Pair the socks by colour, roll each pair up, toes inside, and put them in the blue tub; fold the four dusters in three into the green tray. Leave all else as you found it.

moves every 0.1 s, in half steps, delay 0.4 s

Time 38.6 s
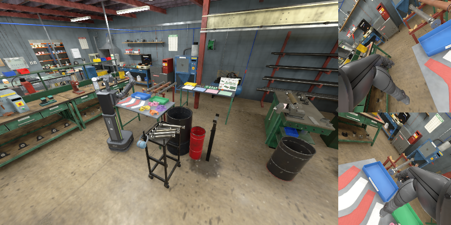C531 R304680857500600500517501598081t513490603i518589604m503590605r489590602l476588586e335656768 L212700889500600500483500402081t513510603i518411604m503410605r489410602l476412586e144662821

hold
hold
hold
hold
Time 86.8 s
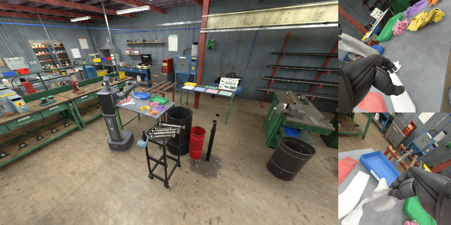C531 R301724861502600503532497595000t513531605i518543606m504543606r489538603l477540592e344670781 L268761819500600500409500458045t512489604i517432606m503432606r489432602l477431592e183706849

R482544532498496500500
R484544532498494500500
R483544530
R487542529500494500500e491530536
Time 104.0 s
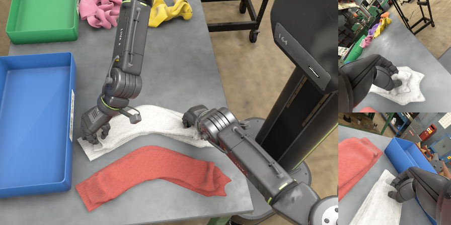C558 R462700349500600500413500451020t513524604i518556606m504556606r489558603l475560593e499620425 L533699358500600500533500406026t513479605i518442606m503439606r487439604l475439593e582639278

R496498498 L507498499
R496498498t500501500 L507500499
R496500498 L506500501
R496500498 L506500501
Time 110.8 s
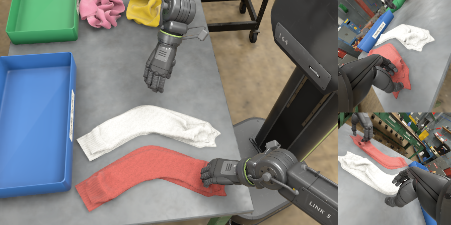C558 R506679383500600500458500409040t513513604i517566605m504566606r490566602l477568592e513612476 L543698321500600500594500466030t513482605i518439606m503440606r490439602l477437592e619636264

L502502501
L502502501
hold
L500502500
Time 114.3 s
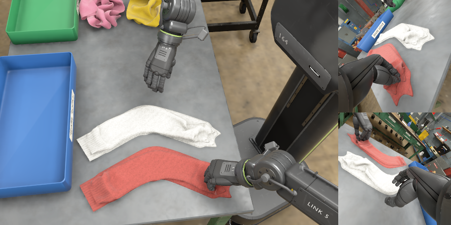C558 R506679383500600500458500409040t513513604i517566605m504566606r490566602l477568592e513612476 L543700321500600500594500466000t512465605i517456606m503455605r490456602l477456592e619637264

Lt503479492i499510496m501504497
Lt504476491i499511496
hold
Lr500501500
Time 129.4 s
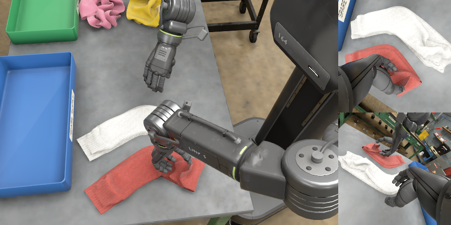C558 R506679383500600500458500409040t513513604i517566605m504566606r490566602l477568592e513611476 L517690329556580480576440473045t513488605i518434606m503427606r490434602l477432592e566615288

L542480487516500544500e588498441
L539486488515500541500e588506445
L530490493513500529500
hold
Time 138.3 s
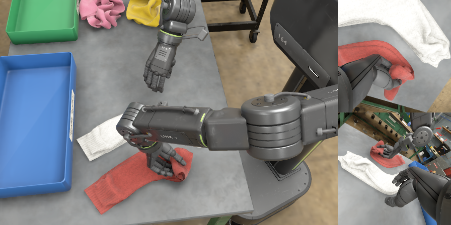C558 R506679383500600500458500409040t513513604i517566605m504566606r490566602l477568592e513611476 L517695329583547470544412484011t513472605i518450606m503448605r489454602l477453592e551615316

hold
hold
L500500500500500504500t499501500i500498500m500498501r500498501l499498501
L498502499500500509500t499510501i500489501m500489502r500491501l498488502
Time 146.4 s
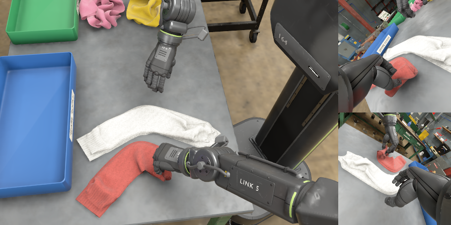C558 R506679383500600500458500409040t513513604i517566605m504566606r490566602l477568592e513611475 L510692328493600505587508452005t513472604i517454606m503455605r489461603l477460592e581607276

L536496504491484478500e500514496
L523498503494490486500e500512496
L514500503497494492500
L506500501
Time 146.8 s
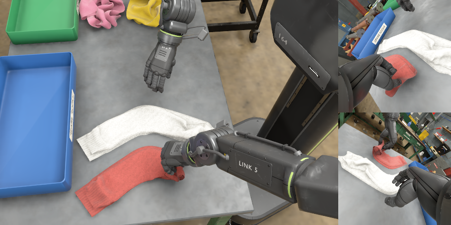C558 R506679383500600500458500409040t513513604i517566605m504566606r490566602l477568592e513611475 L517690328513599496592486463005t513473604i517454606m503455605r489461603l477460592e579600280

hold
hold
hold
hold
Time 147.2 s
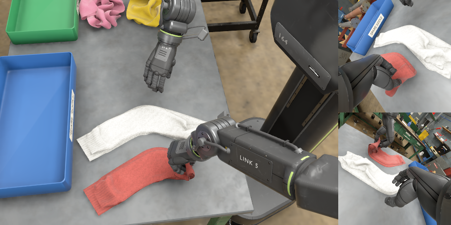C558 R506679383500600500458500409040t513513604i517566605m504566606r490566602l477568592e513611475 L522689328523597493592476471005t513473604i517454606m503455605r489461603l477460592e579601279

hold
L492498498497498492500e487512507
L483498498496496482500e478518513
L474498498493492474500e462518528
L469498500491490469500e452516538
L464500500490488466500e444516550
L462504499490488462500
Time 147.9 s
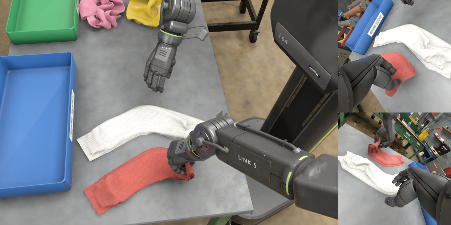C558 R506679383500600500458500409040t513513604i517566605m504566606r490566602l477568592e513611475 L521689328526596492592473472005t513473604i517454606m503455605r489461603l477460592e578602279

L461510498491488460500
L462514499491488460500
L464520500492486462500
L469524500493486465500
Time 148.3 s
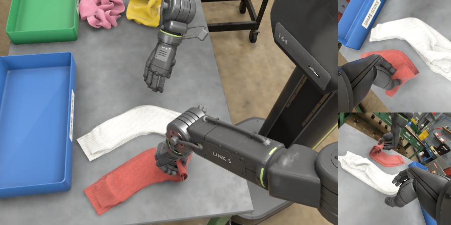C558 R506679383500600500458500409040t513513604i517566605m504566606r490566602l477568592e513611475 L516689328544589490586454479005t513473604i517454606m503456605r489461603l477460592e571604285

L474528498495488470500e452554574
L480528499496490473500e463548573
L487520498e474538552
Le489522526
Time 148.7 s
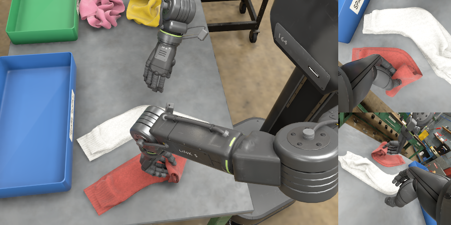C558 R506679383500600500458500409040t513513604i517566605m504566606r490566602l477568592e513611475 L510691327565575490574434488005t513473604i517455606m503456605r489461603l477460592e561611296

hold
hold
hold
hold
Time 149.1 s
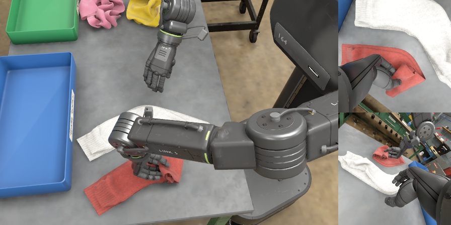C558 R506679383500600500458500409040t513513604i517566605m504566606r490566602l477568592e513611475 L506695328576564493564423493005t513473604i517455606m503456605r489461603l477460592e554620308

hold
L503496499t501489497i500506498m500501499r500499499l499497500
L503494499499500502500t500498499i501497499m500494500r500492500l499491501
L500492500500500504500t500505500i501490499m500489500r500484500l499481501
L497492501501500507500t500507500i500487500m500489500r499483500l501481500
L493492501501500512500t500508500i500488499m500491500r500488500l501488499
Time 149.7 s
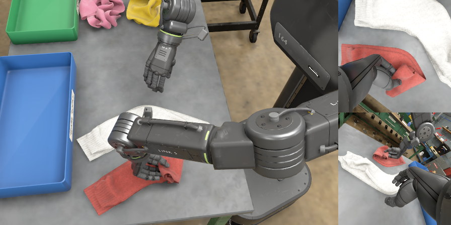C558 R506679383500600500458500409040t513513604i517566605m504566606r490566602l477568592e513611475 L506696327576565492564424493005t513473604i517455606m503456605r489461603l477460592e554620308

L491490500502500519500t500504500i500495500r500494500l501496499
L491488500503500526500
L491486500503500530500i500501500
L491484500504498533500
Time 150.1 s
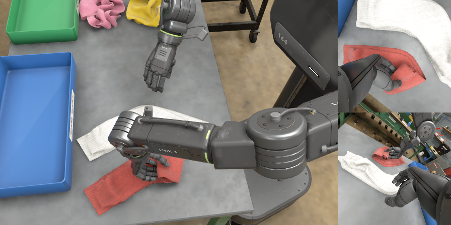C558 R506679383500600500458500409040t513513604i517566605m504566606r490566602l477568592e513611475 L506695328575566492566425493018t513476604i518446605m503446605r489447602l475443593e554619308

L493480501504498536500e528480453
L495478502504500536500e531488451
L498476499505500538500e539492444
L504476497505500538500e540488446
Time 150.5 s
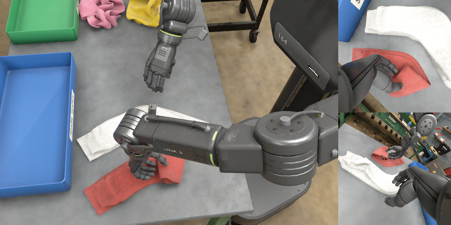C558 R506679383500600500458500409040t513513604i517566605m504566606r490566602l477568592e513611475 L503694328565575493575434493027t513481604i518441605m503441605r489441602l476439592e556615303

L510474498505500540500
L513472500505500538500
L513480502504500527500
L509490500
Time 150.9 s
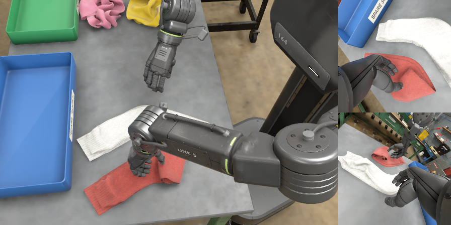C558 R506679383500600500458500409040t513513604i517566605m504566606r490566602l477568592e513611476 L501691328548588495587452492027t513481604i518441605m503441605r489441602l476439592e562612295

hold
L503500499500500500500
L503500499
L504498500499500502500t500503500i500497500m500497500r500496500l501496500
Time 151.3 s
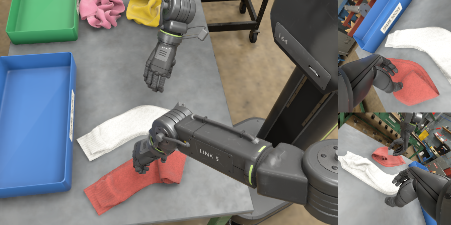C558 R506679383500600500458500409040t513513604i517566605m504566606r490566602l477568592e513611475 L502686328526596497596474491027t513481604i518441605m503441605r489441602l476439592e569608286

L512496499500502509500t500507500i500492500m500492500r500492500l501492500
L521494499503504517500t500507500m500493500
L529492501504506524500
L533492501505508530500
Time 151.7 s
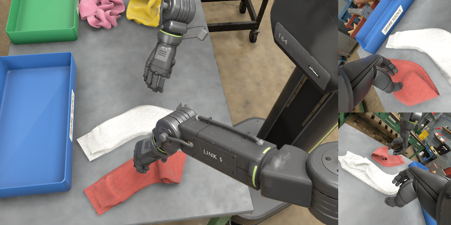C558 R506679383500600500458500409040t513513604i517566605m504566606r490566602l477568592e513611475 L502687328526597497596474491027t513481604i518441605m503441605r489441602l476439592e569608286

L537494503505510534500
L541498503506510537500
L546500503508510538500
L548502502509510540500
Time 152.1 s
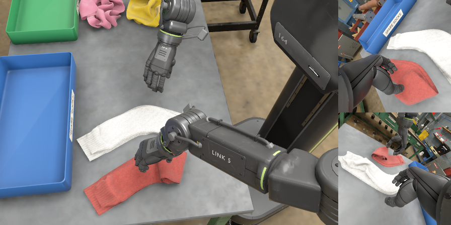C558 R506679383500600500458500409040t513513604i517566605m504566606r490566602l477568592e513611475 L504686328518598498598482489041t512487604i518434605m503434605r489434602l477432592e573607283

L551508501509510540500
L551516501509508540500e583578459
L547522501509508540500
L538528499510508538500
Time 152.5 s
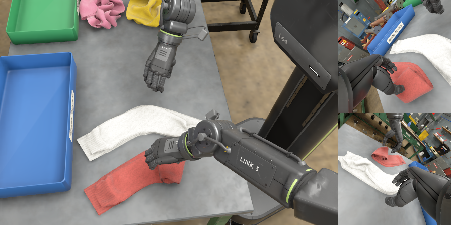C558 R506679383500600500458500409040t513513604i517566605m504566606r490566602l477568592e513611475 L509685328497600500598503483042t512488604i518433605m503433605r489433602l477431592e582611275

L525534499507506530500
L513542500506504523500
L502548501504502515500
L496548503504500511500
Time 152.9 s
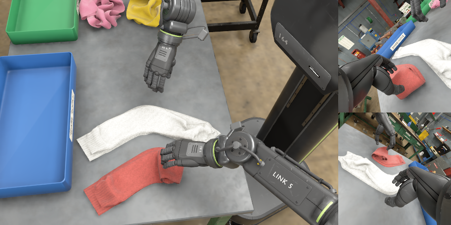C558 R506679383500600500458500409040t513513604i517566605m504566606r490566602l477568592e513611476 L517687329473596506594528478042t512488604i518433605m503433605r489433602l477431592e596624267

L495534502501500507500
hold
hold
hold
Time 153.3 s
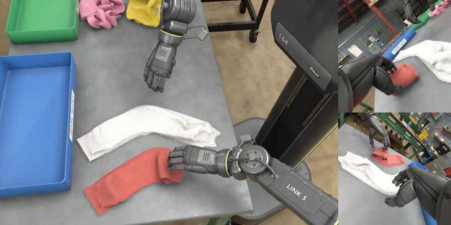C558 R506679383500600500458500409040t513513604i517566605m504566606r490566602l477568592e513611475 L519693329459590511587543477042t512488604i518433605m503433605r489433602l477431592e605637267

hold
L500500500502500501500t500496500i500503500m500502500r501503500l500501500
L497500501501500503500t500494500i500505500m500505500r501505500l500503500
L497502501503500504500t500494500i500505500r500506500
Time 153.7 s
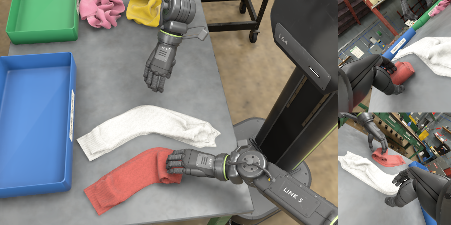C558 R506679383500600500458500409040t513513604i517566605m504566606r490566602l477568592e513611475 L518698329456589511586545477042t512488604i518433605m503433605r489433602l477431592e606642268

L497502501502500505500t500495500i500505500m500505500r500506500l500503500
Lt500496500i500505500m500505500r500506500l500503500
L499502502500500504500t500496500i500505500m500505500r500506500l500503500
L499502502500500504500t500496500i500505500m500505500r500506500l500503500
L499502502502500505500t500496500i500505500m500505500r500506500l500503500
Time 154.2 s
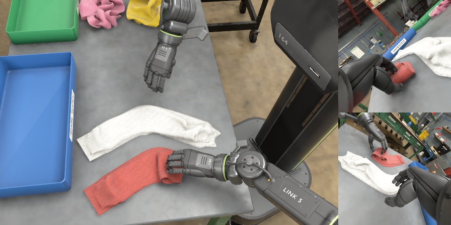C558 R506679383500600500458500409040t513513604i517566605m504566606r490566602l477568592e513611475 L518698329455589512586546477033t513483604i518438605m503437605r490438602l477434592e606642268

L499504502t500496500i500505500m500505500r500506500l500503500
L499502502502500505500t500496500i500505500m500505500r500506500l500504500
L499502502t500495500i500505500m500505500r500506499l500504500
L500504500500498504500t500495500i500505500m500505500r500506499l500505500
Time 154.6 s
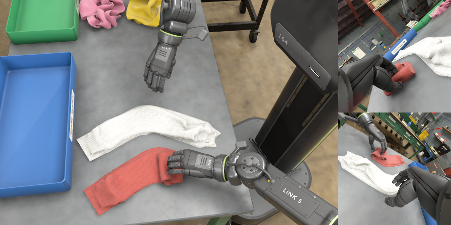C558 R506679383500600500458500409040t513513604i517566605m504566606r490566602l477568592e513611475 L517698330453587512584549478022t513478605i518444605m503443605r490445603l477437592e607644269

L498504499500498504500t500495500i500506500m500505500r500506500l500505500
L497504501502500505500t500494500i500506500m500505500r500505500l500506500
Lt500494500i500507500m500506500r500506500l500506500
L499504502503500504500t500492499i500508498m500506499l500506500
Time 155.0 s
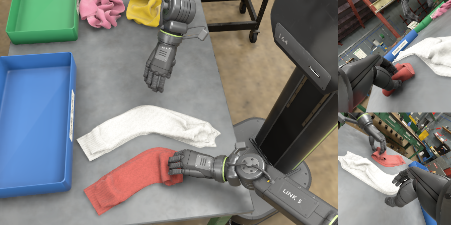C558 R506679383500600500458500409040t513513604i517566605m504566606r490566602l477568592e513611475 L517699330451586513583551478012t513474605i518449605m503449605r490452603l477442592e608646269

L500504500501500503500t500496499i500509498m500507499l500506500
Li499504499m500508499l500506500
L500506500t500490497i499506498m501503498l500508499
Lt501485496i498509497m501503497
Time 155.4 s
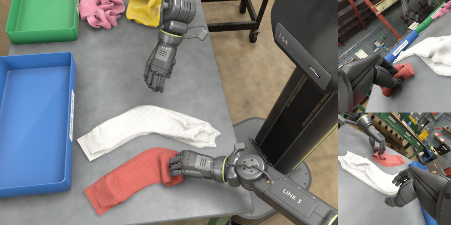C558 R506679383500600500458500409040t513513604i517566605m504566606r490566602l477568592e513611475 L516699330448584514582553479006t513471606i518453607m503454606r489458603l477449592e608648270

Lt501480494i499511496m501505497
Lm501506497l501501500
hold
hold
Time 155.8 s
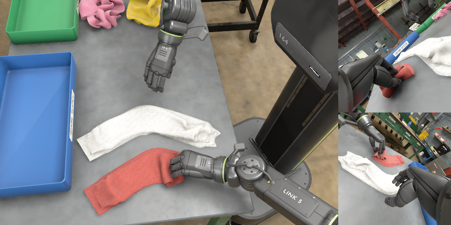C558 R506679383500600500458500409040t513513604i517566605m504566606r490566602l477568592e513611475 L516699330447584514581555479004t513472606i518456606m502456607r489460603l476457592e609649270

L501496503498498490500i497511496e479478496
L500488504496494482500
L500482504496492473500
L502476505494492468500
L502474505493492465500
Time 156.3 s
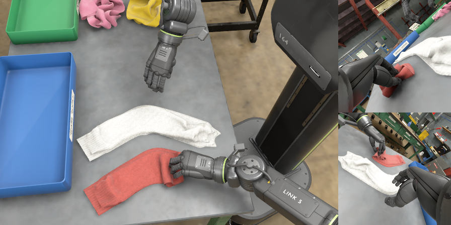C558 R506679383500600500458500409040t513513604i517566605m504566606r490566602l477568592e513611475 L516699330447584514581554479003t513471606i519456606m504455606r489460603l477460592e609649270

L503472508492490462500e436420504
L502472510493484461500i500511496
L502472510495480460500
L501472512495476460500
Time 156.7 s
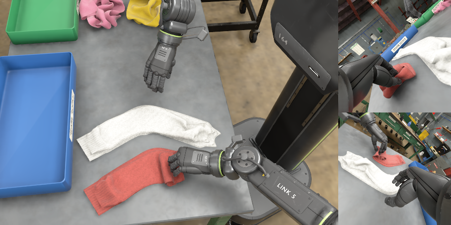C558 R506679383500600500458500409040t513513604i517566605m504566606r490566602l477568592e513611475 L516697330460591509589541481003t512471606i517456606m504455606r489461603l477460592e602641269

L503474513495474460500
L500476513495474460500
L498480513497474461500
L497484510501474462500e448464532
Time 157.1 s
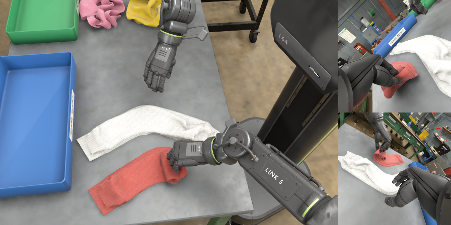C558 R506679383500600500458500409040t513513604i517566605m504566606r490566602l477568592e513611475 L517693332481598504598519489003t513471606i519457606m504456606r489461603l477460592e592629270

Re499500497 L494488508504474466500e457470532
L493490505504474469500
L491494504503476472500t502480493
L492494503504478475500
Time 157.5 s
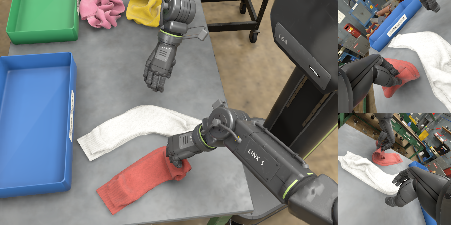C558 R506679383500600500458500409040t513513604i517566605m504566606r490566602l477568592e513611475 L517689334505600501600495505003t512472606i519457606m504456606r489461603l477460592e582621275

L493496501504482479500
L497498501503488486500
L500498500
hold
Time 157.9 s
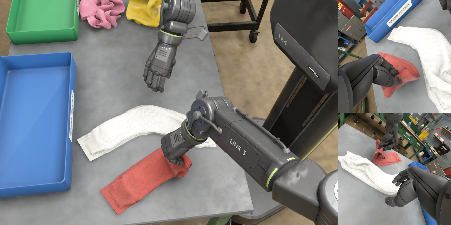C558 R506679383500600500458500409040t513513604i517566605m504566606r490566602l477568592e513611475 L516688335523597505595477519002t512472606i519458606m504456606r489461603l477460592e575617280

hold
hold
L494502495502494492500
L483506489506490483500
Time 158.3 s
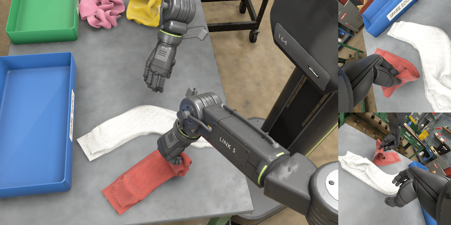C558 R506679383500600500458500409040t513513604i517566605m504566606r490566602l477568592e513611475 L515687335530595508592469525002t512471606i519458606m504456606r489461603l477460592e572616282

L473510482509484473500
L467514477512482468500e471504530
L463516475513480464500e462498544
L460518473514480462500e456496552
L460520473515482465500e454508555
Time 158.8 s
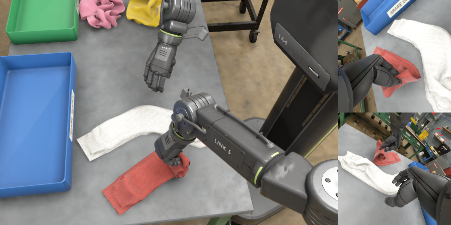C558 R506679383500600500458500409040t513513604i517566605m504566606r490566602l477568592e513611475 L513688334537592512587461529002t512471606i519458606m504456606r489461603l477460592e570617284

L460520473515484470500e455522558
L465524476513486473500e462538557
L474526480511488479500e467546553
L487518487507494486500e479532538
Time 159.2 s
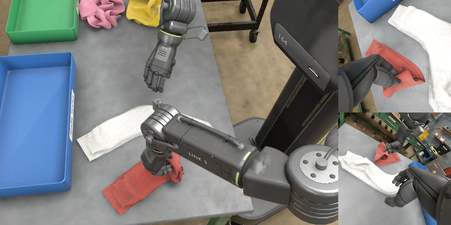C558 R506679383500600500458500409040t513513604i517566605m504566606r490566602l477568592e513611475 L508691330553581524574442534002t512471606i519458606m504456606r489461603l477460592e565617289

hold
L501502498
hold
hold
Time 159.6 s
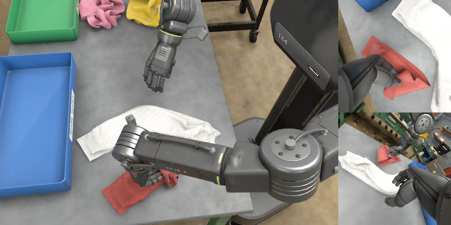C558 R506679383500600500458500409040t513513604i517566605m504566606r490566602l477568592e513611475 L502695327563569535561428534002t512472606i519458606m504456606r489461603l477460592e559622299

hold
L504498497502498501500
L504496497t502484495i498506498m500503499r500498500l499497501
L502494496501498503500t501495497i499496500m500495499r500491500l498490501
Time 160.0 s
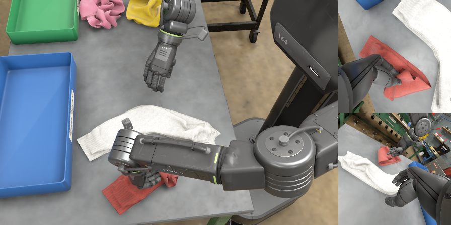C558 R506679383500600500458500409040t513513604i517566605m504566606r490566602l477568592e513611475 L501696326564568535560427533002t512472606i519458606m504456606r489461603l477460592e557624301

L499492497497500505500t501506499i500487501m500490500r500484500l499482501
L497492496496500509500t501509499i500485500m500486500r500484500
L496492496492500512500t501510499i499485498m500490500l501492499
L494490495488500519500t500505499i499493498r500494500l501495499
L492488494486500524500t500501500i500498500l501496499
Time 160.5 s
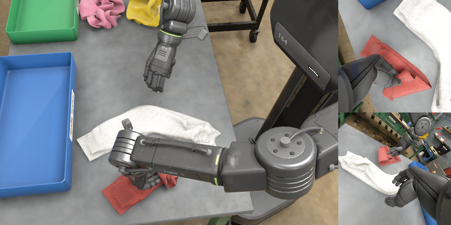C558 R506679383500600500458500409040t513513604i517566605m504566606r490566602l477568592e513611475 L501695326563569536560427533005t512471605i518456606m504453606r489456602l476454592e558624301

L492484494485500530500
L494482495484500532500
L494480495480500535500
L496478496480500535500
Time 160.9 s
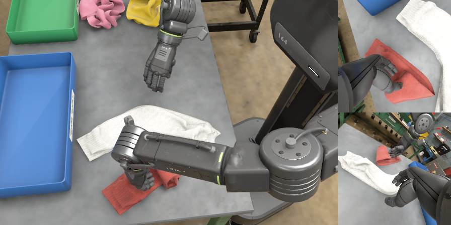C558 R506679383500600500458500409040t513513604i517566605m504566606r490566602l477568592e513611475 L499694325557575532566434537027t513480604i517441605m504441606r489442603l476441592e559621299

L499476497479500537500e516450486
L504476500479500538500
L510474503479500538500
L514476507481500538500
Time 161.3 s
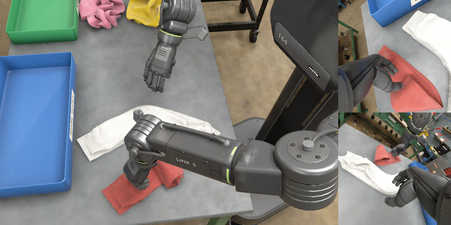C558 R506679383500600500458500409040t513513604i517566605m504566606r490566602l477568592e513611475 L497692324542588523577452543026t513480605i518441606m504441606r489441603l477439592e562615294

L513482506487500527500
hold
L504496500
hold
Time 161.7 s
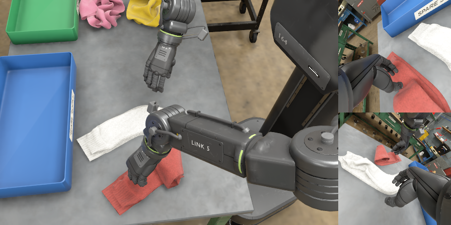C558 R506679383500600500458500409040t513513604i517566605m504566606r490566602l477568592e513611475 L497688324520597511585477548026t513480605i518441606m504441606r489441603l477439592e565607292

hold
L514496503496504509500t500502500i500498500m500499500r500498500l500498500
L528494507491508518500t500507500i500493500m500493500r500493500l500493500
L542492514487512527500t500511500i500489500m500490500r500490500l500490500e515484487
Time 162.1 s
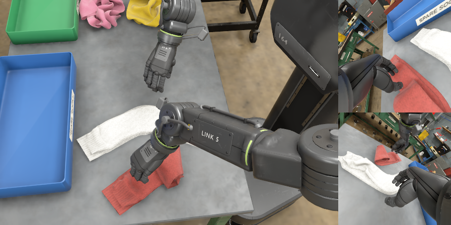C558 R506679383500600500458500409040t513513604i517566605m504566606r490566602l477568592e513611475 L497686324511599507586487549026t513480605i518441606m504441606r489441603l477439592e566603291

L551494519485514530500e517490484
L561498521482516536500e521518472
L568504525483516538500e521542466
L574514526484518541500l500499500e514552471
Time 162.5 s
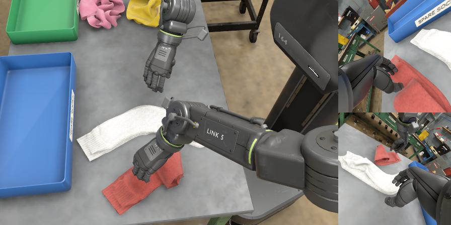C558 R506679383500600500458500409040t513513604i517566605m504566606r490566602l477568592e513611475 L500686325505600503588494547034t512484605i518437606m504437606r489436603l477434592e567603290

L574524526486518542500
L559534521488514537500
L538544514489510530500e474538521
L515552505492506521500e449506557
